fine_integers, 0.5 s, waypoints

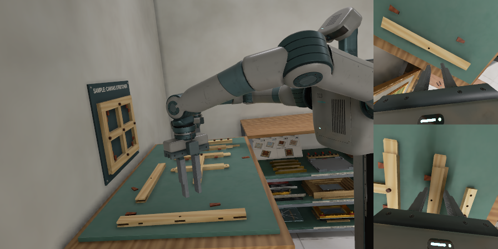R 504 -702 900, 0 -1 -100, -29 -96 1, 52. L 708 130 974, 0 0 -100, -94 -35 0, 33. Base. Camera 823 898 1314, -16 -97 -17, -98 18 -12
50358,-70188,90028,31013,-4638,60,5199,70824,12972,97436,-25752,17962,-25,3297,0,0,0

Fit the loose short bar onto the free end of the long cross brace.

50423,-70074,87725,31014,-4642,56,5199,70834,12952,97430,-25733,17994,-33,3297,0,7,0
